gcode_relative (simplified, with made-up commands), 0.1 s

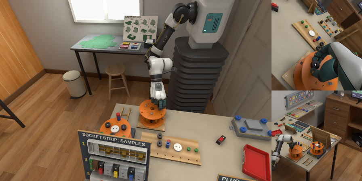R 437 -313 112, 0 1 -100, 99 16 0, 19, tips 16 31 124, 24 65 125, 6 65 124, -10 41 57, -21 41 52. Base. Camera 978 -399 685, -76 -6 -65, -5 100 -4

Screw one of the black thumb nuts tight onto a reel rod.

G91 G1 X0.5 Y0.5 Z-0.1 A0.1 B0.0 C-10.5 S4.1
M100 (thumb) -1.0 -0.6 -0.2
